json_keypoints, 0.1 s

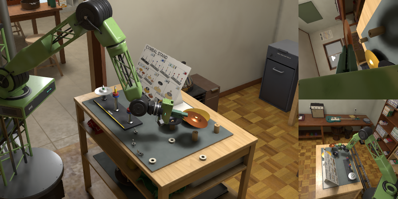R 1048 -76 902, 96 17 -21, -21 -4 -98, 2. Base. Camera 1219 -1476 1805, -22 84 -50, 97 25 0
{"arm": {"points": [932.1, -95.9, 927.6, 1049.9, -75.2, 912.8, 1045.4, -76.1, 891.7]}, "base": [0.0, 0.0, 0.000]}

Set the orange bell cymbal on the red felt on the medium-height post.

{"arm": {"points": [931.8, -96.0, 927.5, 1049.5, -75.3, 912.5, 1045.4, -76.1, 892.9]}, "base": [-0.3, -0.9, -0.001]}
